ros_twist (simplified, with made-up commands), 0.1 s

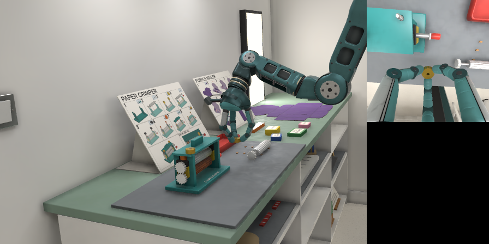R 463 -131 976, 0 0 -100, -79 -61 0, 22, tips 0 -19 151, 17 10 152, -17 10 151. Base. Camera 560 1089 1277, 6 -98 -19, -100 -4 -7

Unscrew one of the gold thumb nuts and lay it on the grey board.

twist: {linear: {x: -0.057, y: 0.007, z: -0.175}, angular: {x: 0.01, y: 0.00, z: -0.20}}
gripper: {position: 0.008}
thumb: {thumb_x: 0.000, thumb_y: 0.000, thumb_z: 0.000}
index: {index_x: 0.000, index_y: 0.000, index_z: 0.000}
middle: {middle_x: 0.000, middle_y: 0.000, middle_z: 0.000}
cmd_vel: {linear: {x: 0.000, y: 0.000}, angular: {z: 0.00}}
